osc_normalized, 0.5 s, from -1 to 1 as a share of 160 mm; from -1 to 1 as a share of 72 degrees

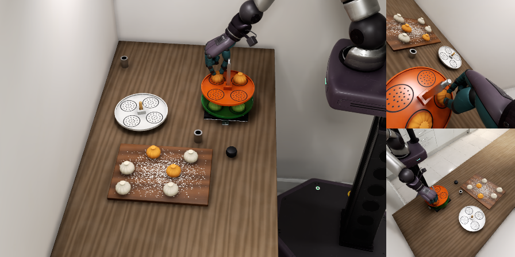R 516 20 122, 0 0 -100, 88 47 0, 4, tips 15 31 125, 16 57 125, 6 43 69, -10 41 61, -22 41 55. Base. Camera 235 1464 1309, 17 -69 -71, -97 -24 0

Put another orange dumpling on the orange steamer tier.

[0.040, 0.026, 0.077, 0.000, 0.000, 0.000, 0.53, -0.003, -0.085, 0.004, -0.007, 0.109, 0.004, 0.002, -0.002, 0.011, 0.001, 0.001, 0.011, 0.002, -0.003, 0.016, 0.000, 0.000, 0.000]
